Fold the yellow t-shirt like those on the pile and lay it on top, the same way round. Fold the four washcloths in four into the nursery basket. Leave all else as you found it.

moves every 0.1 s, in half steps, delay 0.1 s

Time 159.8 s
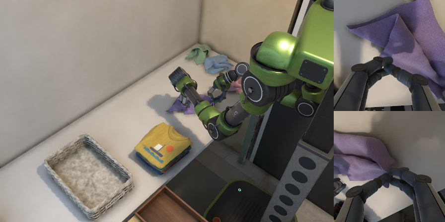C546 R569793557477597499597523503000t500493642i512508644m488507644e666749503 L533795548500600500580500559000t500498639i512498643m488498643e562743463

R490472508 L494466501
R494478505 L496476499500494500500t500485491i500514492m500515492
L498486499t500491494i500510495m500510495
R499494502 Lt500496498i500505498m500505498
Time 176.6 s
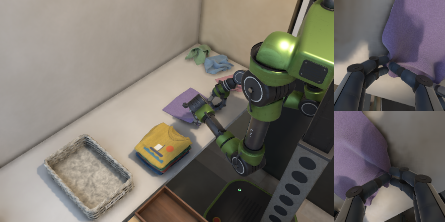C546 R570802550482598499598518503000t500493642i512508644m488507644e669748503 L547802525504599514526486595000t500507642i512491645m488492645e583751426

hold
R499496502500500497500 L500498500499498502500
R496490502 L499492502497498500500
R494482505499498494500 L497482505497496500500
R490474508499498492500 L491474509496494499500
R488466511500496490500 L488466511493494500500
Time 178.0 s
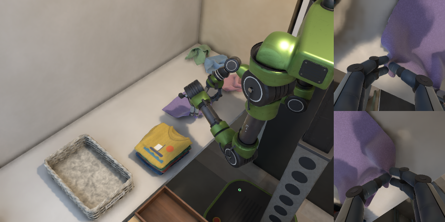C546 R565790555496600496600504506000t500493641i512508644m488507644e656751512 L542790530505600504519495598000t500507642i512491645m488492645e577751437

R469484530494500491500 L469486530493500493500
R465486532493500493500 L465486532493500493500
R464488534493500493500 L464488534493500493500
R463490535491500491500 L461490534491500491500
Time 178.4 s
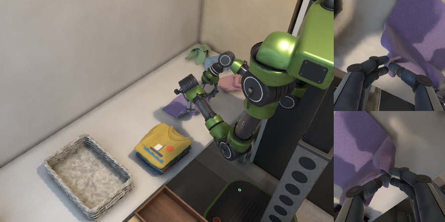C546 R560788559501600493600500506000t500494641i512508644m488507644e647751518 L537788534509600500519499598000t500507642i512491645m488492645e572750444

R463490535491500491500 L461490534492500490500
R464492534491500491500 L463492532492500490500
R465494532491500491500 L465496532492500490500
R468500531491500491500 L468500529491500491500
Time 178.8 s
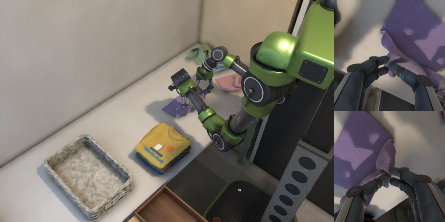C546 R554786564506599488600495506000t500494641i512508644m488507644e638750524 L531787539514599495519502598000t500507642i512491645m488492645e566747453

R468504531491500491500 L469506530491500491500
R468512531490500490500 L469512530490500490500
R467520533490500490500 L469520530488500489500
R465528532489500488500 L468526529489500488500
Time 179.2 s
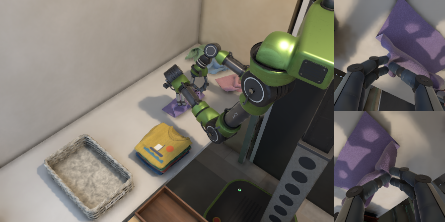C546 R549787569510598483599491507000t500494641i512508644m488507644e630748530 L526787544519598491519506598000t500507642i512491645m488492645e560744461

R465532532489500488500 L468532529489500488500
R467536530489500488500 L468536529489500488500m500520490
R469538530488500489500m500482491 L468538529488500489500
R470538528490500490500 L472538526490498490500
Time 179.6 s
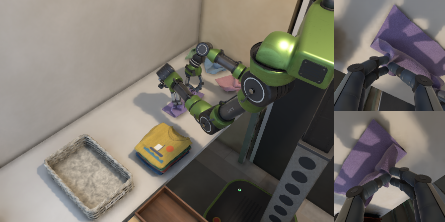C546 R544791574517596477598484508000t500494641i512508644m488507644e621744537 L521792549525595484520510597000t500506642i512492645m488492644e553738469

R474538526490500490500 L473536525491500491500
R477534523491500491500 L478534521493500493500
R479530519493500493500 L480530518493500493500
R485524514 L485524511
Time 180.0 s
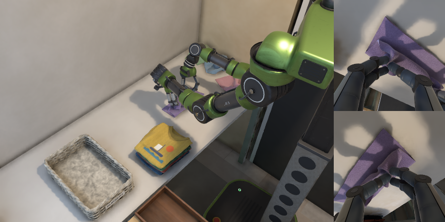C546 R540797578522593472597479509000t500494641i512508644m488507644e614739544 L517797553531593479521515597000t500506642i512492645m488493645e546731478

R490516510498500496500 L490516508496500495500
hold
R499504502
hold
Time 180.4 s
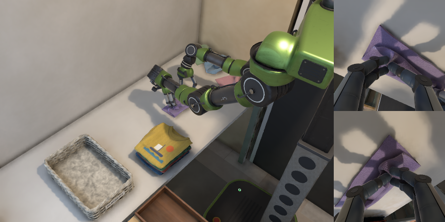C546 R538800580525592470597477509000t500494641i512508644m488507644e609736547 L515801554534591477521517596000t500506642i512492645m488493645e542725483

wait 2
R502500497
R503500495 L505500496
R507500493 L507500493
R510500490 L510500490
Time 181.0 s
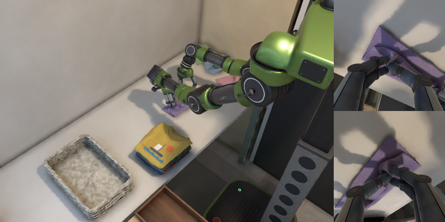C546 R538801580525592470597477509000t500494641i512508644m488507644e609735547 L515801554534591477521517596000t500506642i512492645m488493645e542725483

R514500488 L514500488
R516498484 L516500484
R519498484 L517498483
R520498482 L518500481
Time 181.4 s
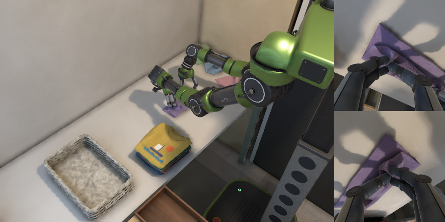C546 R539801579525592470597477509000t500494641i512508644m488507644e611737545 L516801553534591477521517596000t500506642i512492645m488493645e544727481

R520500482i500481490 L518498481
R518500481 L520500482
R517498483 L516498484
R516498484498500499500 L515500486
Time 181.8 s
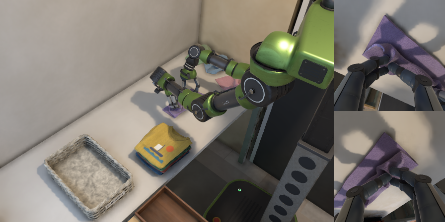C546 R542800576525592470597477509000t500494641i512508644m488507644e614739543 L519800550533591477521517596000t500506642i512492645m488493645e546731477

R512500489 L511498488
R509500491 L509500491
L506500495
hold
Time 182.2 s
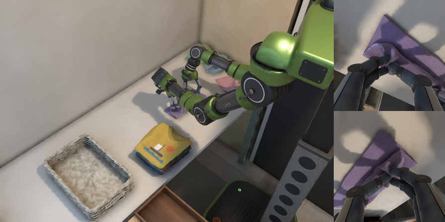C546 R544800574525592469597477509000t500494641i512508644m488507644e616740542 L521800549534591477521517596000t500506642i512492645m488493645e548733475

hold
hold
R502494497502500501500 L502494497502500501500
R502486497503500502500 L503486495502500504500
R506474495505500506500 L505474493505500506500
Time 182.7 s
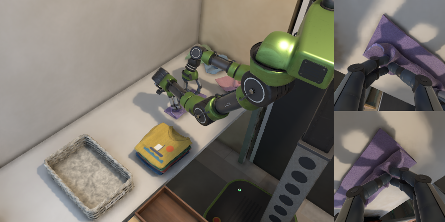C546 R544800574525592469597476509000t500494641i512508644m488507644e616741541 L521800549534591477521517596000t500506642i512492645m488493645e549733475

R507462493507500507500 L507462493507500507500
R509454491510500510500 L509454491509500509500
R510452490512500511500 L510452490509500511500
R511456488511500512500 L512456489511500512500
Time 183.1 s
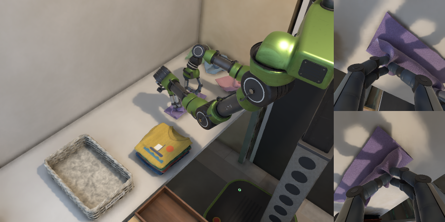C546 R545795573522594472598480509000t500494641i512508644m488507644e619742539 L522795548530593480521514597000t500506642i512492645m488493645e551736472

R514462488509500511500 L514462488511500512500
R516472484509500511500 L518472485512500511500
R521480481510500510500 L521480481510500510500
R526484474512500511500 L528486474510500510500i500521490
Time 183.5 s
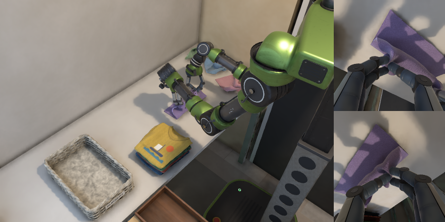C546 R546789572516596478599485508000t500494641i512508644m488507644e624745535 L523789546524596485520510597000t500506642i512492645m488493645e556740467

R533488467511500512500 L533488467511500512500
R538490463511500512500 L539490462511500512500t500478486
R542492461511500512500 L540490460511500512500
R541494463512500511500 L540494460510500510500i500520489
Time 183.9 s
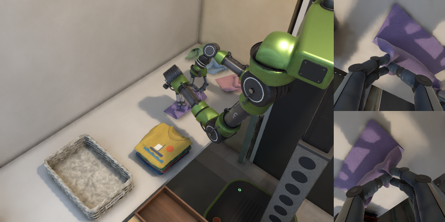C546 R550787568510598483599491507000t500494641i512508644m488507644e631748529 L528787542518598491519505598000t500506642i512492645m488493645e561744459

R539494466510500510500 L537496465509500509500
R531496470507500507500 L531496470507500507500
R523496477504500505500 L523498477505500506500
L515498486
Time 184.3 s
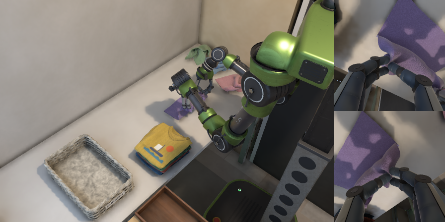C546 R556786563505599489600496506000t500494641i512508644m488507644e640750523 L533786537513599496519501598000t500506642i512493645m488493645e568748451

R509500491
hold
hold
R501500498
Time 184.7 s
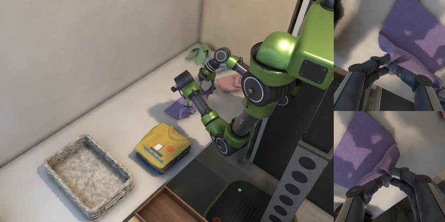C546 R558786561503599490600497506000t500494641i512508644m488507644e643751521 L535786536511599497519500598000t500506642i512493645m488493645e570749448

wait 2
R499502502 L499502502498500499500
R495504504498500499500 L497504505
R491506509496500495500 L491506509496500495500
R486510512493500493500 L488510511493500493500
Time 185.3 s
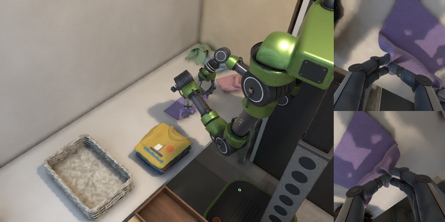C546 R557786561504599489600497507000t500494641i512508644m488507644e642751521 L535786536512599497519501598000t500506642i512493645m488493645e569749449

R481514516491500491500 L482514515491500489500
R480516518490500490500 L480516518491500489500
R479518519491500489500 L479518519489500488500
R480518518489500488500 L482518519488500489500
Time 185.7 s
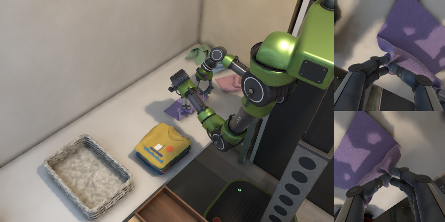C546 R555788564508599485600493507000t500494641i512508644m488507644e637750525 L532788538517598493519504598000t500506642i512493645m488493645e566747453

R480520518489500488500 L483520517488500489500
R480522518489500488500 L484524516488500489500
R482526519488500486500 L482526515489500488500
R483530517488500486500 L481530516488498486500
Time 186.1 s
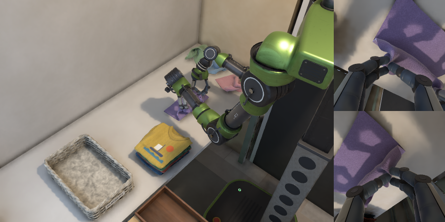C546 R552791566514597480599487507000t500494641i512508644m488507644e631748530 L530791541523596487520509598000t500506642i512493645m488493645e561744459

R483532517488500486500 L481532516488498486500
R481534516486500488500 L481534516488500486500
R482532515486500488500 L482532515488500486500
R485530514488500489500 L486528512489500488500
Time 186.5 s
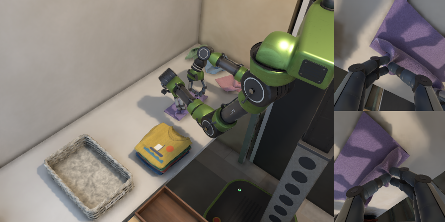C546 R549796569522594473598480509000t500494641i512508644m488507644e624745535 L527796543530593480520514597000t500506642i512493645m488493645e556740466

R489522512491500491500 L489522509491500491500
R491516509495500494500 L494516505495500494500
L496510502
R499504502 L498506499498500499500
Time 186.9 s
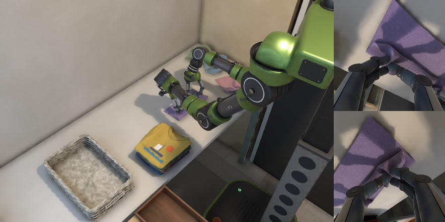C546 R547800571527591468596475510000t500494641i512508644m488507644e619742539 L525800545535590475521518596000t500506642i512493645m488493645e551736472

hold
R501502498
hold
hold
R501500498t500518490i500484492m500485493 Lt500482490i500516492m500516492
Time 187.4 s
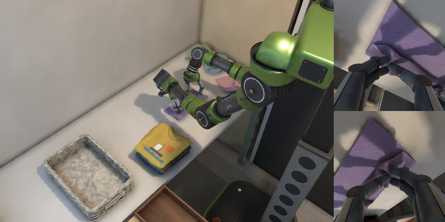C546 R547800571527591467596475510000t500494641i512508644m488507644e618742540 L524801545536590475522518596000t500506642i512492645m488493645e550735473

Rt500515492i500487494m500488494 L500500500t500487494i500512495m500511495
R500498500t500513494i500488495m500489495 Lt500489495i500510495m500510496
R499498502t500505498i500495498m500496498 L499498502t500496499i500504498m500504498
R498498503t500493503i500504501m500505502 L499498502t500507503i500495501m500495501
R498496503t500490504i500507502m500508502 L496496502t500510503i500493501m500492501
R498496503t500486504i500511502m500511502 L496496502t500514503i500490501m500489501
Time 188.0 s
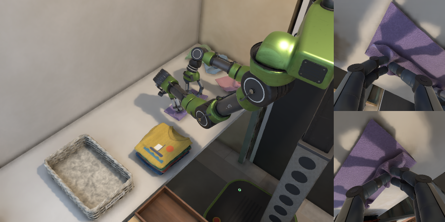C546 R546800572527591467596475510001t500491643i512510645m488509645e618742540 L524800545536590475522518596001t500509644i512490646m488490646e550735473

R497496505t500490502i500508501 L496494502m500492501
R497496505t500492500i500507500m500507500 L496496502t500507500i500493500m500493500
R497496505 L496496502t500503500
R498496503t500494500i500505500m500505500 L496496502t500504500i500495500m500495500
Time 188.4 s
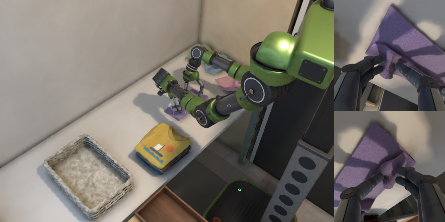C546 R546799573527591467596475510023t500479645i512519646m488519647e617741541 L523800546536590475522518596023t500521645i512481646m488481646e550735473

R498496503t500496500 L496496502
Rt500496500i500505500m500505500 Lt500505500i500495500m500495500
R500498503 L497498500
hold
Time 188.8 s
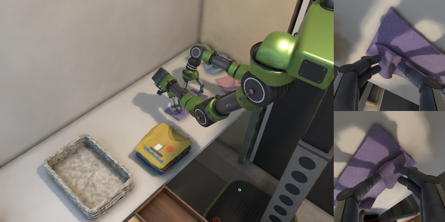C546 R545799573527591467596475510033t500474645i512524647m488524647e616741541 L523799546536590475522518596032t500525646i512476647m488476646e549734474

hold
hold
hold
hold
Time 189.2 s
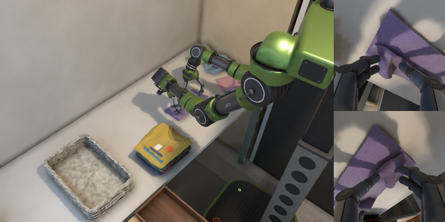C546 R545799574527591467596475510036t500473645i512526647m488526646e616741542 L522799546536590475522518596036t500527645i512474646m488474646e549734474

R502500497503500502500 L504502498503500502500
R505502493507500507500 L506502495507500507500
R508506489512500514500 L513506492514500515500
R512508486518500520500 L515508489519500521500
R514510483523500523500 L519510487523500523500
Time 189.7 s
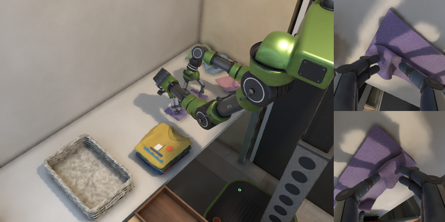C546 R546799573523593471597478509036t500473645i512526646m488526646e618742540 L523800546532592478521515597036t500527645i512474646m488474646e551736472

R514510483524500524500 L519510487524500524500
R513508485521500522500 L518508488521500522500
R511506488517500517500 L514506490517500517500
hold
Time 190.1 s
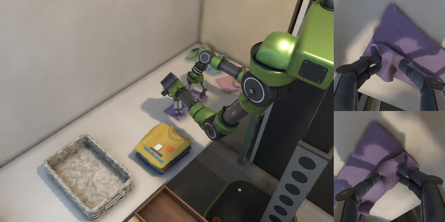C546 R547801571512598482599489507036t500473645i512526646m488526646e627746533 L525801545520597490519506598036t500527645i512474646m488474646e558742463

R503502495505500506500 L505502496
hold
hold
Rt500506499i500496499m500496499 Lt500495498i500504499m500504499
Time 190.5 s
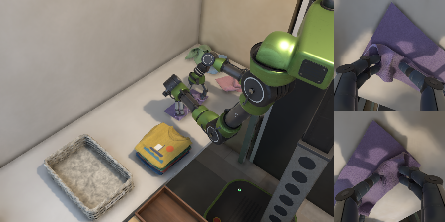C546 R548801570508599485600493507036t500473645i512526646m488526646e631748530 L526801544517598493519504598036t500527645i512474646m488474646e561744459

Rt500511497i500492498m500492498 Lt500489497i500508498m500507498
Rt500515495i500489497m500489497 Lt500486496i500510498m500510498
Rt500513495i500489497m500489497 Lt500487496i500510497m500510497
Rt500507498i500493499m500493499 Lt500490497i500509498m500509498
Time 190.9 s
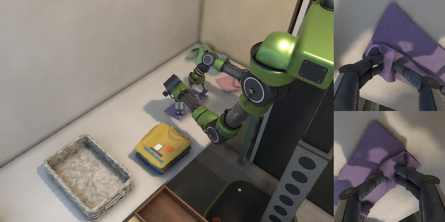C546 R548801570508599485600493507016t500485642i512518644m488518644e631748530 L526801544517598493519504598017t500516642i512482645m488481645e561744459

Rt500502501 Lt500508504i500495502m500495502
Rt500498502i500500501m500500501 Lt500507504i500496503m500496503
Rt500498502 Lt500503503i500498502m500498502
Rt500498502i500501501m500501501 Lt500497500i500503500m500503500
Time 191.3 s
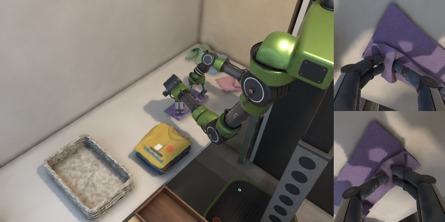C546 R548801570508599485600493507008t500488642i512513644m488513644e631748530 L526801544517598493519504598019t500518644i512482646m488481646e561744459

Ri500500501m500500501 Lt500494498i500505499m500505499
Rt500503500i500498500m500498500 Lt500491497i500508498m500508498
Rt500505498i500495499m500495499 Lt500491497i500508498m500508498
Rt500509497i500492498m500492498 Lt500492497i500507498m500507498
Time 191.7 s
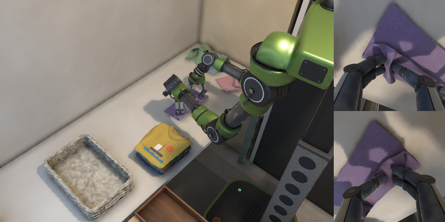C546 R548801570508599485600493507008t500488643i512513645m488513645e631748530 L526801544517598493519504598005t500510643i512487645m488488645e561744459

Rt500510496i500491497m500491497 Lt500493498i500507498m500506498
Rt500509496i500492497m500492497 Lt500494498i500506498
Rt500510496i500492497m500491497 Lt500492497i500507498m500507498
Ri500492497 Lt500489495i500510496m500509497
Rt500513494i500489496m500489496 Lt500486493i500513495m500512495
Rt500518490i500486494m500485493 Lt500482490i500516493m500515493
Rt500520488i500484492m500483492 Lt500479488i500518492m500517492
Rt500522487i500482492m500482491 Lt500478487i500519491m500519491
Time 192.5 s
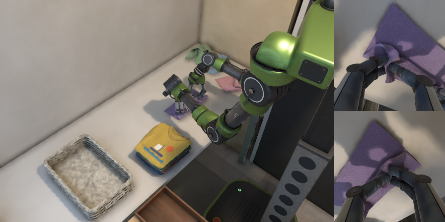C546 R548801570508599485600493507000t500493642i512506644m488508644e631748530 L526801544517598493519504598000t500507642i512491645m488491644e561744459

Rm500481491 Lt500477486i500520490
Rt500522486i500482491 Lm500519491
hold
Rt500523486
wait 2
R502494497502500501500 L502494497500500503500
R505486496503500502500 L505486496502500504500
R509472491504500505500 L506472495505500506500
R512460489507500507500 L510458492507500507500
R515446486509500509500 L511444491509500509500
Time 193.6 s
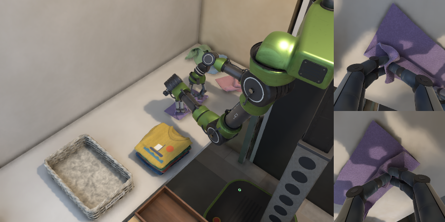C546 R548800570507599486600494507000t500493642i512506644m488507644e632748529 L526800544516599494519503598000t500507642i512491645m488492644e562745458

R516434484510500510500 L514436488510500510500
R518428481512500511500 L515428486512500511500
R520424482511500512500 L518424485509500511500
R521426481509500511500 L519424484509500511500
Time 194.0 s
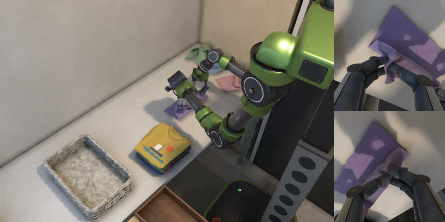C546 R550791568502600491600498507000t500493642i512506644m488507644e636749526 L528791543511599499519499598000t500507642i512491644m488492644e565747454

R522428479507500507500 L519428484507500507500
R523432477505500506500 L520432482505500506500
R524434476 L521434481504500505500
R526434474503500502500 L524434476
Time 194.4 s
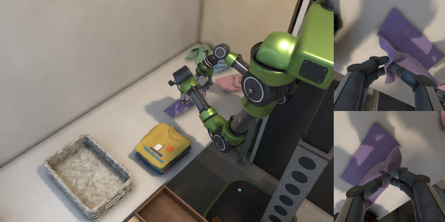C546 R553779565497600496600503507000t500493642i512506644m488507644e640750523 L530780541506600503519496598000t500507642i512491644m488492644e568748451

R530432472503500502500 L530432472503500502500
R532430469503500502500 L532430469503500502500
R536430466 L536430466503500502500
R537430465500500503500 L537430465
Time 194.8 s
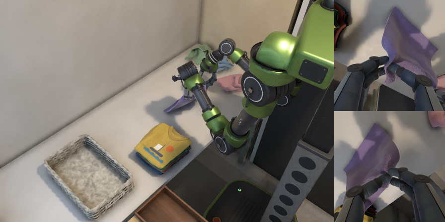C546 R557769562495600498600505507000t500493642i512506644m488507644e643751521 L534769537504600505519494598000t500507642i512491644m488492644e569749449

R538432463500500503500 L538432463502500501500
R538436463502500501500 L538436463502500501500
R537440465502500501500 L538440463
R536446466502500501500 L537446465502500501500
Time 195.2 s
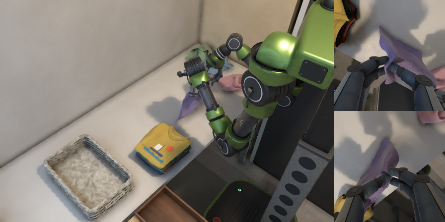C546 R562759556494600498600507507000t500494642i512506644m488507644e645751519 L539759532503600506519493598000t500507642i512491644m488492644e571749447

R533452470 L535452468
R530462472 L531462470
R527470475 L526470474
R523478477 L522480479
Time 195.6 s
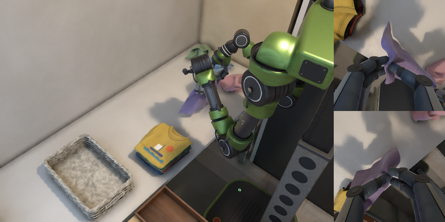C546 R567751552493600499600507507000t500494642i512505644m488507644e646751518 L545751527502600507519492598000t500507642i512491644m488492644e572749446

R520484482 L520486482
R517490483 L519490484
R516494484 L516492484
R512496486 L512494486
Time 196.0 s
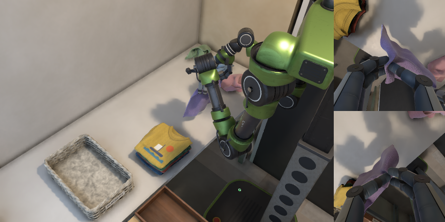C546 R571748549493600499600507507000t500494642i512505644m488507644e647751518 L548748524502600507519492598000t500507642i512491644m488492644e573750444

R510498490 L510498490
R503500495 L503502495
R499506502 L499508502
R493514507498500499500 L493514507498500499500
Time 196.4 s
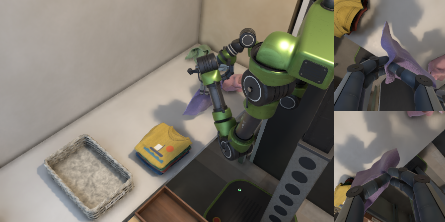C546 R572747547493600499600507507000t500494642i512505644m488507644e649751517 L549748523502600507519493598000t500507642i512491644m488492644e574750443

R486522512498500496500 L486522512497500498500
R483530517496500495500 L481528516495500497500
R478536521496500495500 L478536521495500497500
R476540524496500495500 L477540523495500494500
